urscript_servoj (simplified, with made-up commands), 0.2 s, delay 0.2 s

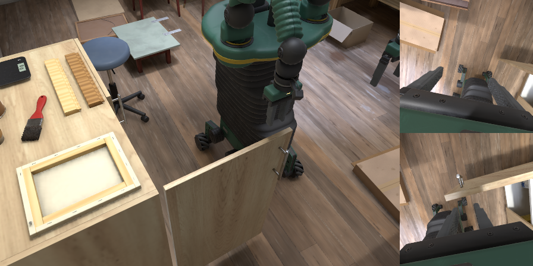R joints 9 22 -4 111 2 47 -15, 452 -284 916, 0 0 -100, 0 -100 0, 37. L joints 1 23 3 104 -2 53 3, 485 181 944, 0 0 -100, 0 -100 0, 110. Torso joints 591. Base. Camera 991 -840 1653, -60 31 -74, 46 89 -1
right: servoj([0.1616, 0.3892, -0.0686, 1.9368, 0.0391, 0.8188, -0.2539])
right: rq_move(169)
left: servoj([0.0090, 0.4021, 0.0574, 1.8101, -0.0275, 0.9293, 0.0601])
left: rq_move(0)
set_torso([0.591])
set_base([0.000, 0.000, 0.0000])

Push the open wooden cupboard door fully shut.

right: servoj([0.2788, 0.5821, -0.0836, 1.6106, 0.0576, 0.9459, -0.3842])
right: rq_move(255)
